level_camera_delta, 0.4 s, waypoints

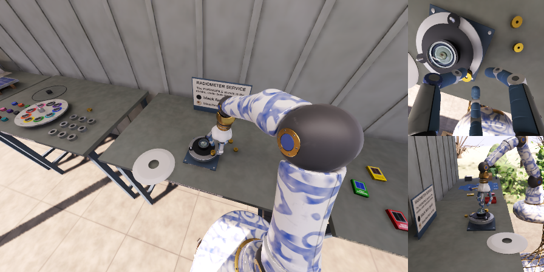R 69 559 434, -7 100 7, 89 9 -45, 39, tips 0 -27 146, 24 14 147, -24 13 146. Base. Head 17 48. Camera 672, 0 74 67, 100 0 0

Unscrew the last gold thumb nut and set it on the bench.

R476509488497559506501t500501500i500499500m499501500 B500500500 E499500
